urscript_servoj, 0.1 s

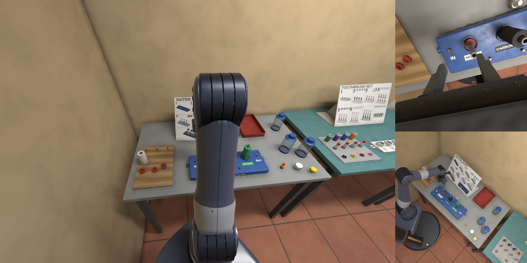R joints 37 27 88 0 65 -4, 405 -258 197, 0 0 -100, -54 -84 0, 58. Torso joints 527. Base. Camera 6 100 731, 58 -46 -67, -63 -78 0
servoj([0.6418, 0.4743, 1.5389, -0.0031, 1.1270, -0.0725])
rq_move(121)
set_torso([0.527])
set_base([0.000, 0.000, 0.0000])

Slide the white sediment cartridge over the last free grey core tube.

servoj([0.5233, 0.4893, 1.5245, 0.0052, 1.1292, 0.0423])
set_base([0.000, 0.000, 0.0001])
